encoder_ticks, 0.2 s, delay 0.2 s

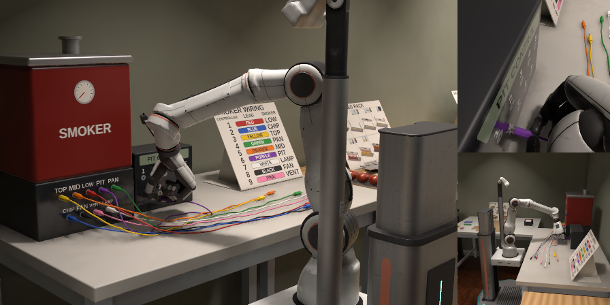R joints -20 4 108 -49 71 119, 613 102 35, 44 28 -85, -5 -94 -34, 0, tips 24 55 154, 26 77 156, 9 62 92, -14 59 82, -31 58 74. Torso joints 349. Base. Camera -844 1197 522, 71 -68 -18, -69 -72 0
1816,2088,3278,1487,2856,3402,0,24,55,154,26,77,156,9,62,92,-14,59,82,-31,58,74,349,0,0,2048

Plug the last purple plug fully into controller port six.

1819,2101,3264,1488,2855,3398,0,27,73,146,30,60,147,9,64,90,-15,61,79,-30,59,73,350,0,0,2048
